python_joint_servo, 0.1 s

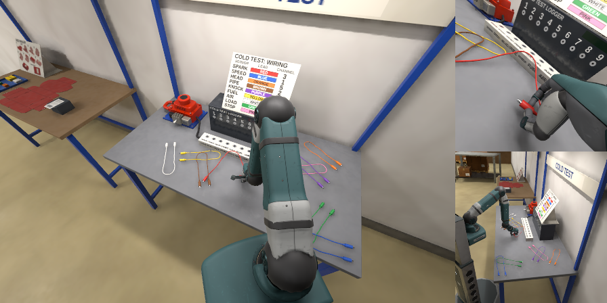R joints 11 52 127 -38 17, 519 -67 19, 10 16 -98, 91 -42 2, 2, tips 18 33 107, 18 55 110, 6 45 62. Torso joints 747. Base. Head -15 49. Camera 16 153 856, 64 -17 -75, -26 -97 0
arm.servo_j([0.198, 0.902, 2.217, -0.671, 0.301])
arm.gripper.move(0.002)
arm.move_thumb(0.018, 0.033, 0.107)
arm.move_index(0.018, 0.055, 0.110)
arm.move_middle(0.006, 0.045, 0.062)
torso.move(0.747)
base.move(0.000, 0.000, 0.000)
head.move(-0.259, 0.854)

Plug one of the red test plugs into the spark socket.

arm.servo_j([0.202, 0.956, 2.193, -0.701, 0.299])
arm.gripper.move(0.000)
arm.move_thumb(0.018, 0.042, 0.102)
arm.move_index(0.020, 0.044, 0.104)
head.move(-0.260, 0.855)
